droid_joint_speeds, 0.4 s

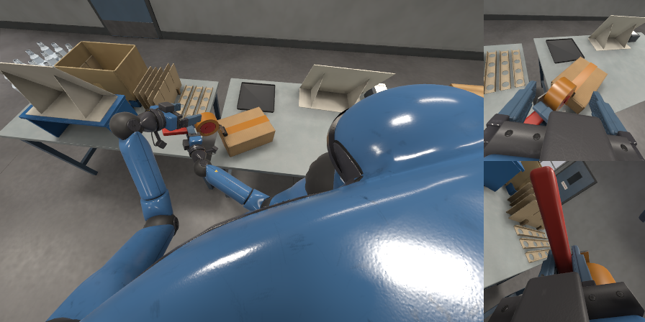R joints -28 3 97 -77 -36 4, 631 -64 210, 99 -11 0, -4 -34 94, 26. L joints -17 26 112 39 -88 -29, 580 -81 343, 39 -77 -50, -89 -45 0, 94. Torso joints 650. Base. Head -30 62. Camera 86 -32 796, 41 -24 -88, -50 -86 0

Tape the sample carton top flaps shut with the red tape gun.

[-0.02, 0.02, -0.01, 0.02, -0.03, -0.03, 1.00, 0.00, 0.00, 0.00, 0.00, 0.00, 0.00, 0.00, 0.000, 0.000, 0.000, 0.000, 0.00, 0.00]
